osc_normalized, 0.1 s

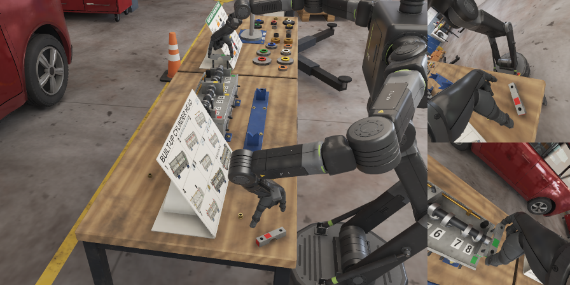R 627 -407 213, -8 0 -100, 100 0 -8, 60, tips 16 -3 125, 15 99 125, 6 45 62, -10 43 56, -22 41 51. L 343 433 73, 5 5 -100, 67 74 7, 71, tips 15 12 123, 15 -104 124, 7 -44 74, -10 -40 66, -21 -39 60. Base. Camera 329 1268 860, 17 -82 -55, -98 -19 -1

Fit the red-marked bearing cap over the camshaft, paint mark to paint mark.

[0.000, 0.000, 0.000, 0.000, 0.000, 0.000, 0.06, 0.000, 0.000, 0.000, 0.000, 0.000, 0.000, 0.000, 0.000, 0.000, 0.000, 0.000, 0.000, 0.000, 0.000, 0.000, -0.020, 0.023, -0.018, 0.009, -0.004, -0.060, -0.47, 0.000, 0.000, 0.000, 0.000, 0.000, 0.000, 0.000, 0.000, 0.000, 0.000, 0.000, 0.000, 0.000, 0.000, 0.000, 0.000, 0.000, 0.000]
